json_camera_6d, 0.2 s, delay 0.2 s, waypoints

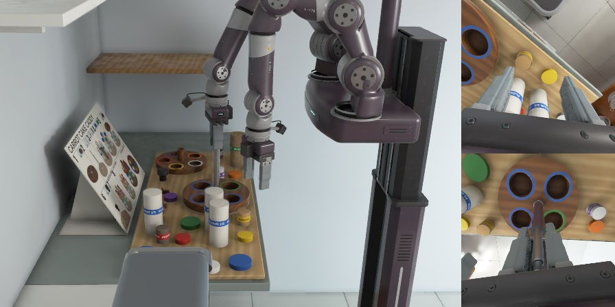R -43 -31 1662, -2 93 37, -27 -36 89, 24. L 71 72 1524, -2 93 38, 51 33 -79, 68. Base. Camera 798, 1 -93 -37
{"right": {"position": [-0.043, -0.031, 1.662], "rotation": [-0.963, 0.084, -0.256, -0.269, -0.361, 0.893], "gripper": 0.024}, "left": {"position": [0.071, 0.072, 1.524], "rotation": [0.862, -0.178, 0.475, 0.507, 0.333, -0.795], "gripper": 0.068}, "base": [0.000, 0.000, 0.000]}

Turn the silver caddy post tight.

{"right": {"position": [-0.043, -0.032, 1.662], "rotation": [-0.964, 0.082, -0.254, -0.266, -0.360, 0.894], "gripper": 0.000}, "left": {"position": [0.072, 0.072, 1.525], "rotation": [0.862, -0.179, 0.474, 0.506, 0.335, -0.795], "gripper": 0.068}, "base": [0.000, -0.001, 0.000]}
